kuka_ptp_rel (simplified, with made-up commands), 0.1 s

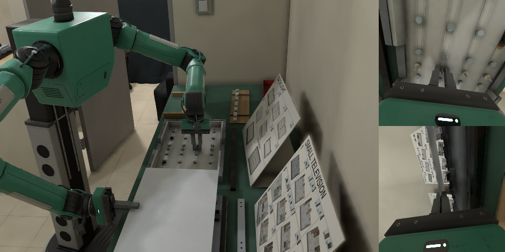R joints 55 77 -116 112 -82 -61 60, 495 -398 73, 97 25 -1, -1 0 -100, 2. L joints 61 28 -85 101 -117 86 -4, 523 74 20, 0 0 -100, -97 -24 0, 13. Torso joints 725. Base. Camera 1009 -1196 814, -33 83 -46, 94 35 -5

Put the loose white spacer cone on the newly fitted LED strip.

R: GRIP(0.0)
L: PTP_REL {A1 0.00, A2 0.04, A3 -0.06, A4 0.13, A5 -0.21, A6 -0.03, A7 0.13}
L: GRIP(22.9)
